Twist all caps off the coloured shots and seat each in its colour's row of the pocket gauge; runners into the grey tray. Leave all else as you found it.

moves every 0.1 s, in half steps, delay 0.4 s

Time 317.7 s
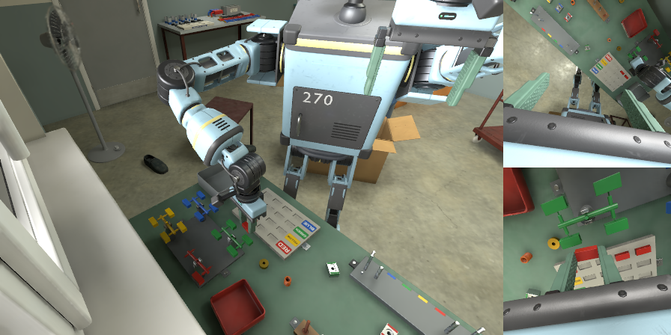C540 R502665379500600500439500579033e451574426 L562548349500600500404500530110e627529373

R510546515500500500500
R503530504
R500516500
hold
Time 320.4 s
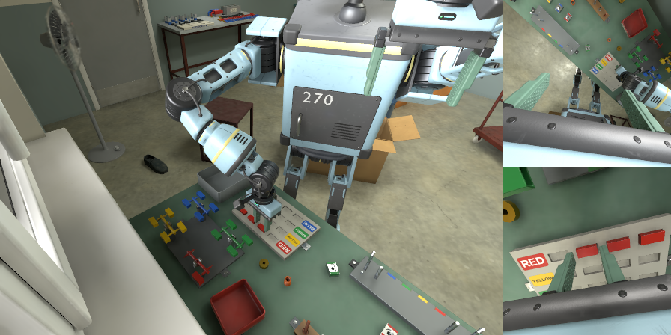C540 R512680392500600500433500574038e454584424 L562548349500600500404500530110e627529373

R435480422e505494495
R433492420e511504488
R433498420e518512483
R433502422500498500500e523518479
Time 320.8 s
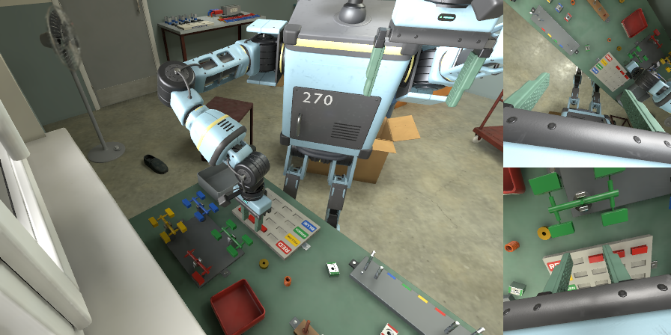C540 R502665380500600500433500574047e451575426 L562548349500600500404500530110e627529373

R433498420e531518474
R433502422e540524466
R438502428498498502500e546526465
R447504439e552528465
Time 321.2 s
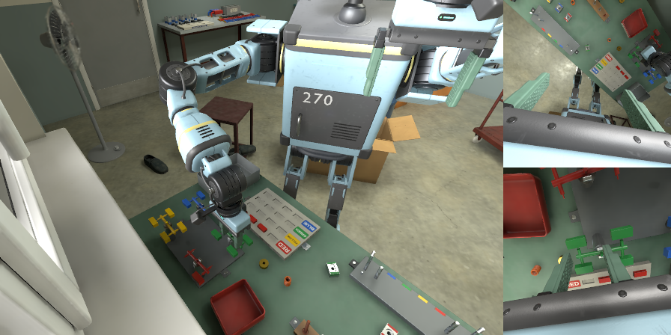C540 R488663363500600501432499573047e453575423 L562548349500600500404500530110e627529373

R464508457e547526471
R481514478e532520483
R491514493
hold
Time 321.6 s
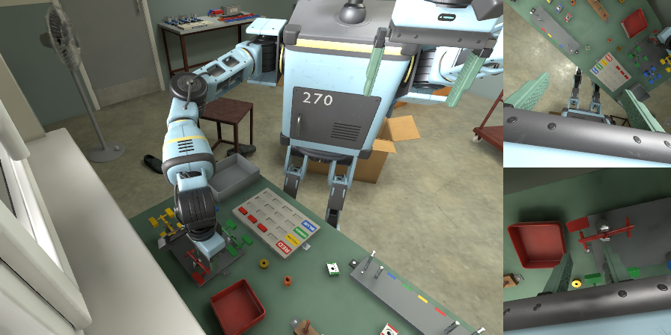C540 R473663346501600501431500572047e462580417 L562548349500600500404500530110e627529373

R500504500
hold
hold
R502512500500494500500
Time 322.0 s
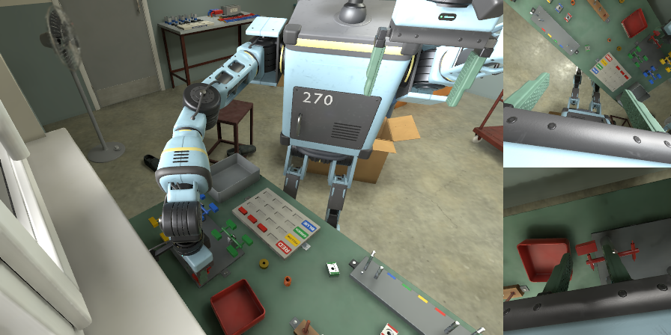C540 R468665340500600501431500572047e469585412 L562548349500600500404500530110e627529373

R502522498500490500500
R502524500500492500500
R502516500500496500500
R502508500
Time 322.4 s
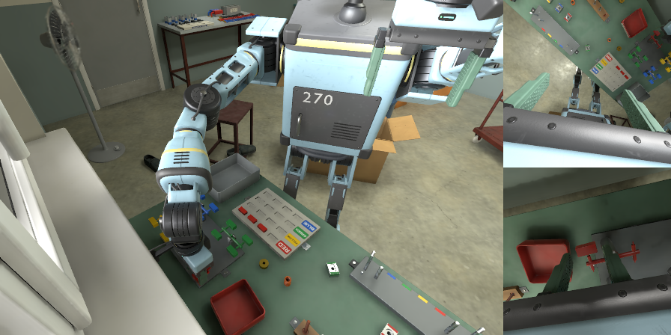C540 R468665339500600500430500572047e469585412 L562548349500600500404500530110e627529373

hold
R500500500
R500500500500500500460
R500500500500500500460
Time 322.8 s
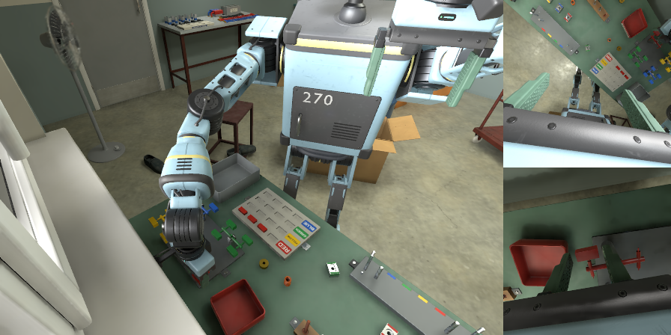C540 R469670339500600501427500568047e471588412 L562548349500600500404500530110e627529373

R500500500500500500461
hold
R500500500500496500500
R500500500500476500500
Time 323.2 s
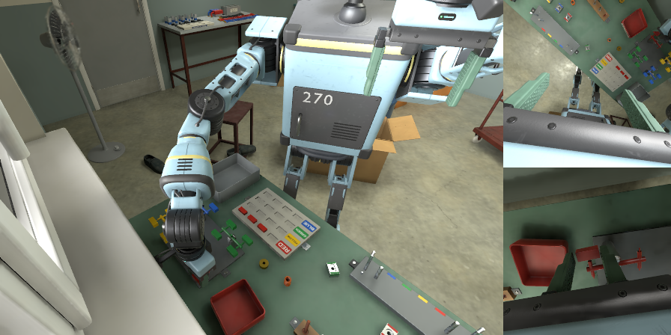C540 R469670339500600501427500568034e472588412 L562548349500600500404500530110e627529373

R500500500500456500500
R496500499500446500500
R494500497498446500500
R500502500500466500500
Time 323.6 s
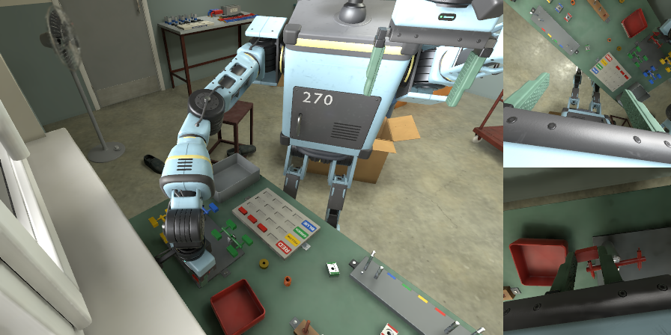C540 R469670339500600501424500566033e472588412 L562548349500600500404500530110e627529373

hold
hold
hold
R495490497500502500500
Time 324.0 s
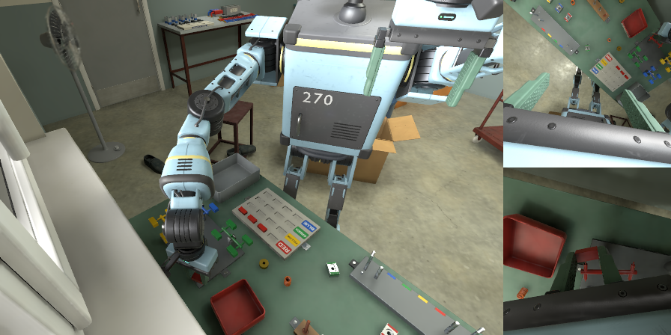C540 R469670339500600500406500534033e472589412 L562548349500600500404500530110e627529373

R495478495500506500500
R513468506500512500500e475468508
R534466526500516500500e452456521
R553476545500518500500e446458530
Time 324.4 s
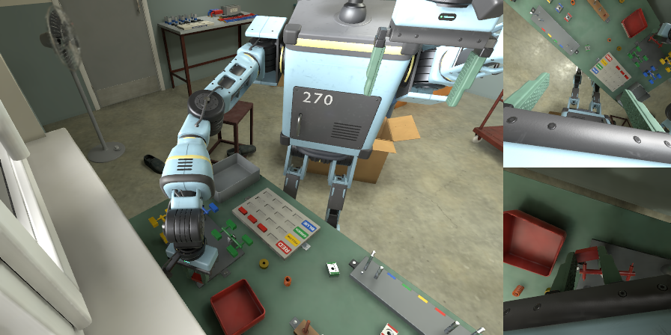C540 R469670339500600501405500532033e472589412 L562548349500600500404500530110e627529373

R569490559500520498500e454466531
R580500568502522498500e463474525
R586500569502524500500
R589502573500526500500
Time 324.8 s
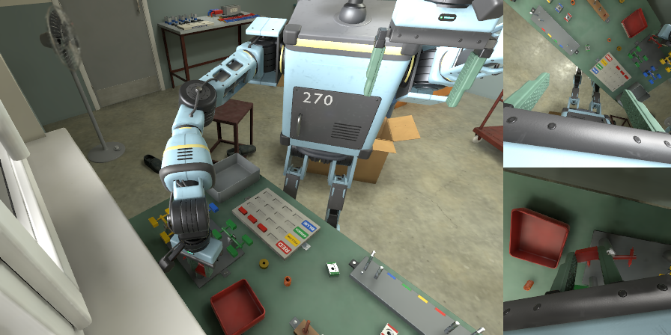C540 R473663342499600500409499541033e466583414 L562548349500600500404500530110e627529373

R588498571500526500500
R587506573502524498500e500490500
R587518573502522498500
R582532567500518500500
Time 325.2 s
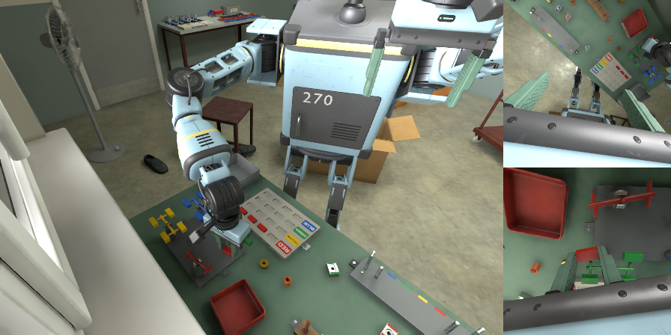C540 R490663357500600500417499556033e458577419 L562548349500600500404500529110e627529373

R575552562500514500500
R561564550500510500500
R541568535e526540484
R523558519e521532491
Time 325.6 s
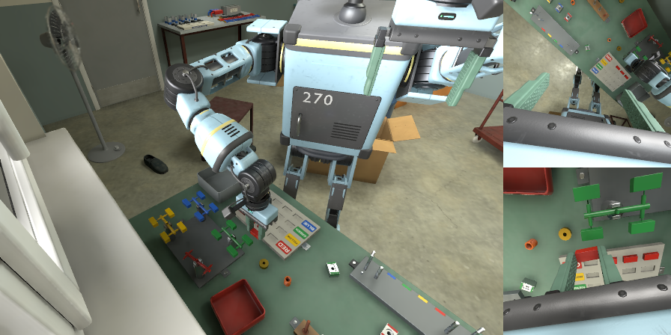C540 R509665373500600500428500569033e457575420 L562548349500600500404500530110e627529373

R509540507e512524496
R502522502e506514499
hold
hold
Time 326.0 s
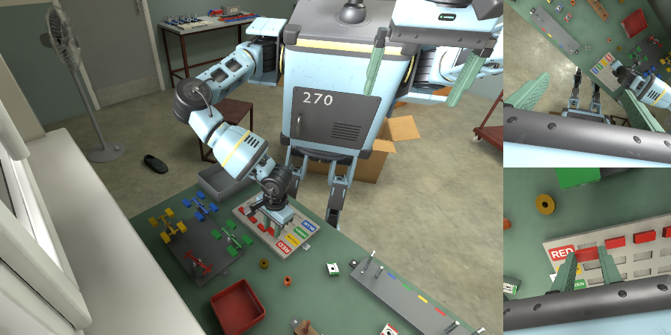C540 R520679383500600500432500573033e463583416 L562548349500600500404500530110e627529373

hold
hold
R498504500
R498508500
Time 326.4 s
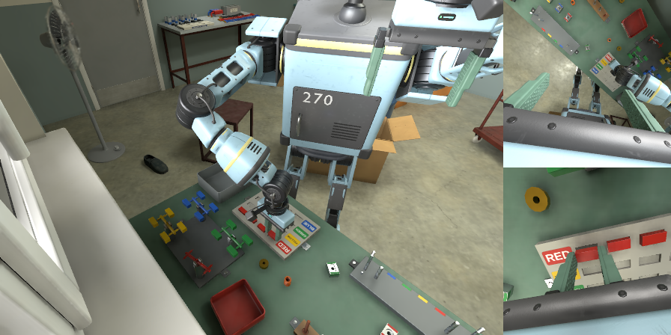C540 R521683383500600500432500573033e464586416 L562548349500600500404500530110e627529373

R498510500
R498508498
R500508498
R500508500
hold
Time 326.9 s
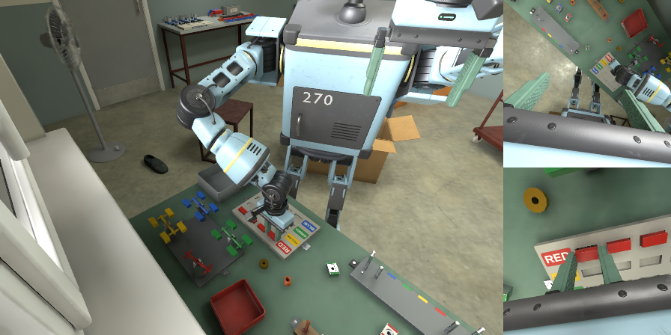C540 R521684383500600500432500573033e464587416 L562548349500600500404500530110e627529373

hold
R500504502500502500510
R500502502502502500505
R500498500502500500500
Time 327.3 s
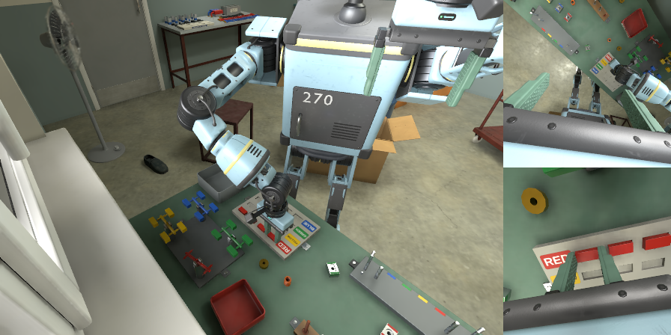C540 R521685383500600500432500573033e465588416 L562548349500600500404500530110e627529373

R496482499
R488466502
R464448505
R439438508500500500510e446448536
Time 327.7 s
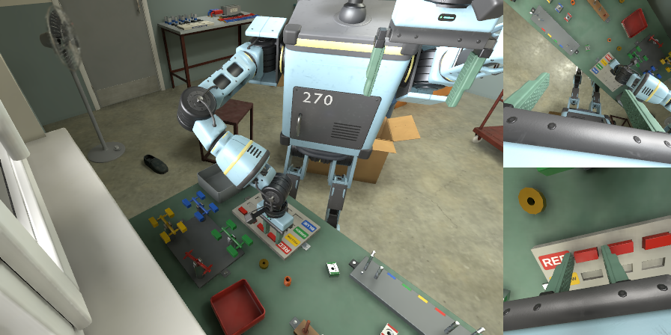C540 R521685383500600501433500574043e465588416 L562548349500600500404500530110e627529373

R419438511500500500509e438446549
R413442512e439452557
R409450515e442462562
R405460513e446468566
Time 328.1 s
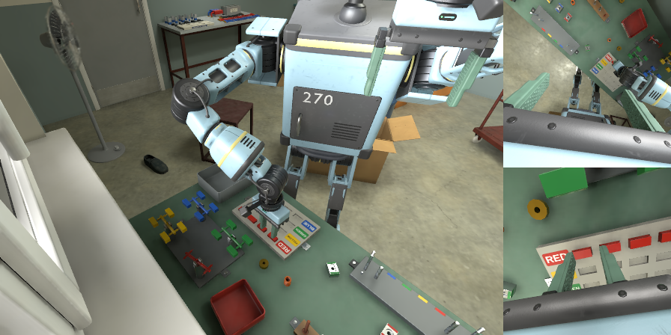C540 R515677384500600500432500574038e460584418 L562548349500600500404500530110e627529373

R399476514e451480569
R395490514e457490569
R393498517e465496565
R395500516e470496563
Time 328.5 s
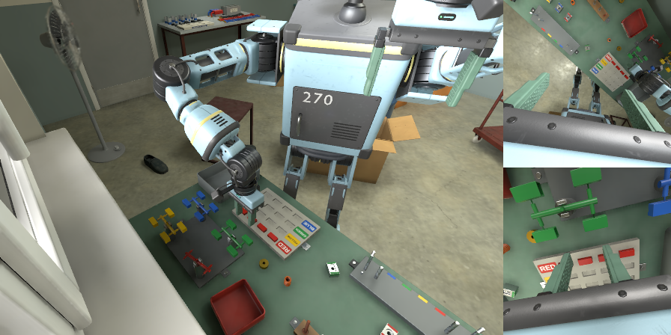C540 R496665387500600500432500574047e447573430 L562548349500600500404500530110e627529373

R395498514e476498558
R395502516e479502551
R395502514500502500500e482502547
R399500514e487502540
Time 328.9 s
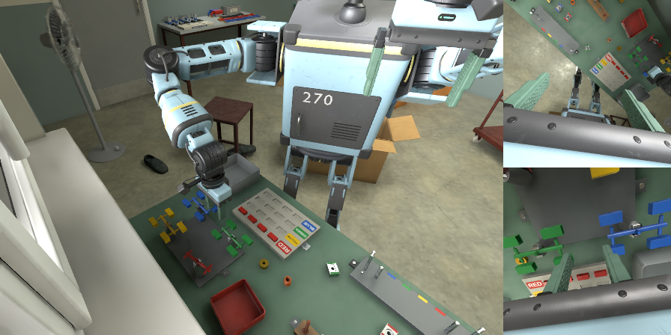C540 R473663390500600500432500574047e438571445 L562548349500600500404500530110e627529373

R413498512
R429504512
R455510508
R478510501
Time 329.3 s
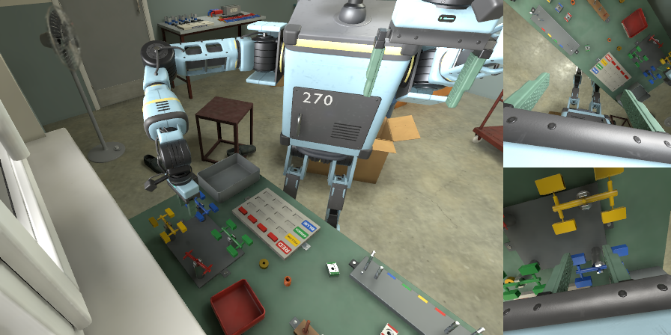C540 R451663393501600500433500574047e433571457 L562548349500600500404500529110e627529373

R492508499
hold
hold
hold
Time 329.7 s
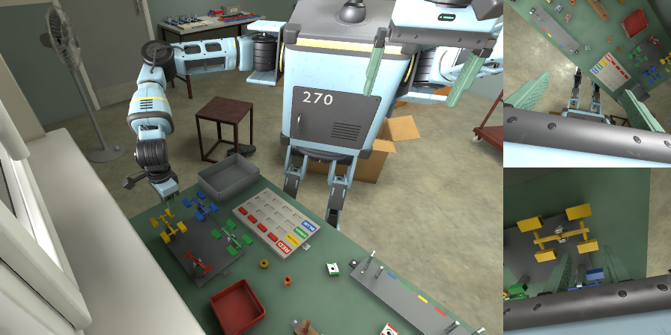C540 R438664395501600500433500574047e432572462 L562548349500600500404500530110e627529373

R502512502
R504524501500498500500
R504526501
R502518500
hold
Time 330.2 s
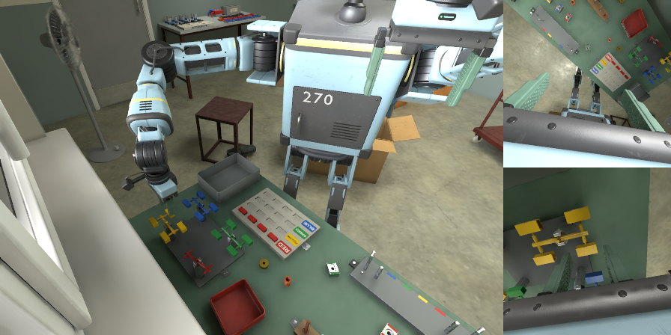C540 R437665395500600500433500574047e432572462 L562548349500600500404500530110e627529373

R500502500
R500500500500500500460
R500500500500500500460
R500500500500500500460
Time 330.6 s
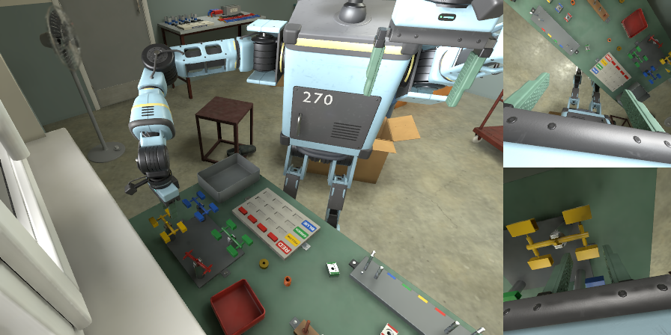C540 R438669395501600500432500574047e432574461 L562548349500600500404500530110e627529373

R500500500500500500467
R500500500500496500500
R500500500500476500500
R500500500500456500500e499496496
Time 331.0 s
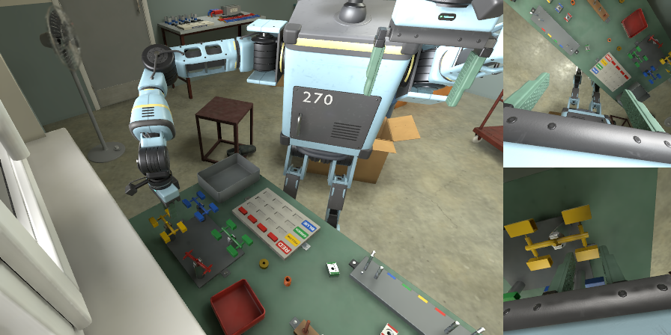C540 R438670395500600500432500574033e432574461 L562548349500600500404500530110e627529373

R504500499500444500500
R506500499502444500500
R500498500500468500500
R500500500500490500500
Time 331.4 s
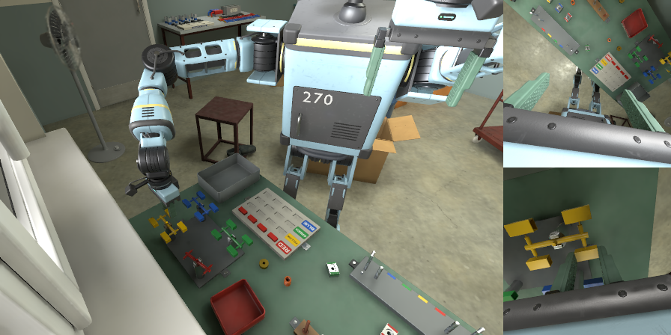C540 R437670395500600500427500569033e432574461 L562548349500600500404500530110e627529373

hold
hold
R505490503500502500500
R511478509500506500500
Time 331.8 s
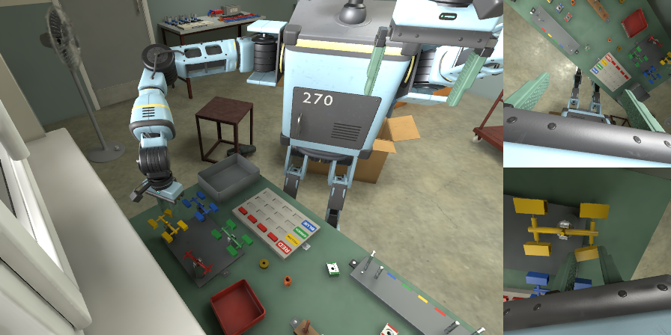C540 R438670395500600501408500540033e432574460 L562548349500600500404500530110e627529373

R530468516500510500500
R555466521500514500500
R578478528500518500500
R597494533502520498500
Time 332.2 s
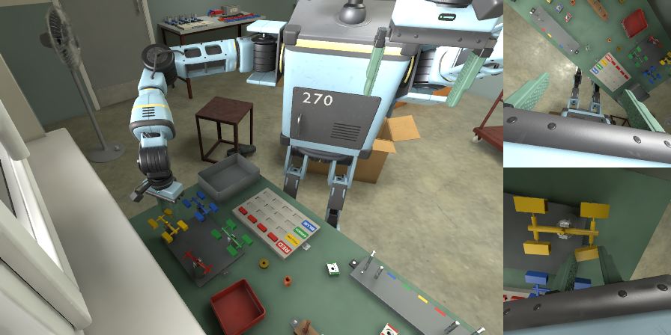C540 R438669395500600501408500540033e432574461 L562548349500600500404500530110e627529373

R604500534502522498500
R604502534500522500500
R604508534500522500500
R604516534500520500500
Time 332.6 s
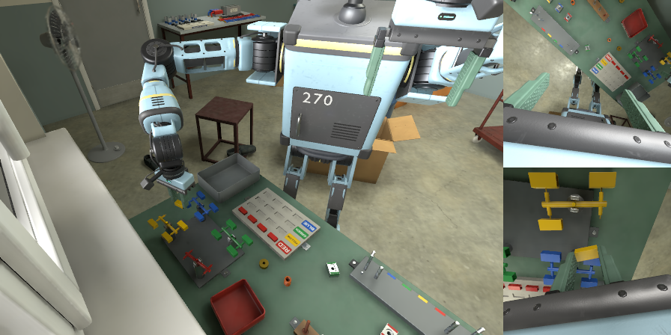C540 R449663400499600500413500549033e431572465 L562548349500600500404500530110e627529373

R602528534500520500500
R599538533500518498500
R597544531500514498500
R591546530500510500500
